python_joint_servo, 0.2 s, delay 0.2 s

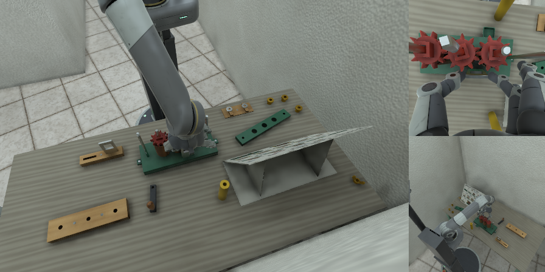R joints 30 62 28 85 -47 69 -93, 580 -94 121, -31 8 -95, 15 99 3, 49, tips 0 -37 176, 30 96 176, 0 35 178, -30 97 176. Torso joints 877. Base. Camera 976 -217 781, -50 25 -83, 45 89 0
arm.servo_j([0.528, 1.083, 0.496, 1.492, -0.826, 1.211, -1.619])
arm.gripper.move(0.049)
arm.move_thumb(0.000, -0.037, 0.176)
arm.move_index(0.030, 0.096, 0.176)
arm.move_middle(0.000, 0.035, 0.178)
arm.move_ring(-0.030, 0.097, 0.176)
torso.move(0.877)
base.move(0.000, 0.000, 0.000)

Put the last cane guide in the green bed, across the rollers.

arm.servo_j([0.551, 0.951, 0.524, 1.535, -0.800, 1.312, -1.678])
arm.gripper.move(0.056)
arm.move_thumb(0.000, -0.041, 0.176)
arm.move_index(0.030, 0.113, 0.166)
arm.move_middle(0.000, 0.038, 0.178)
arm.move_ring(-0.030, 0.113, 0.166)
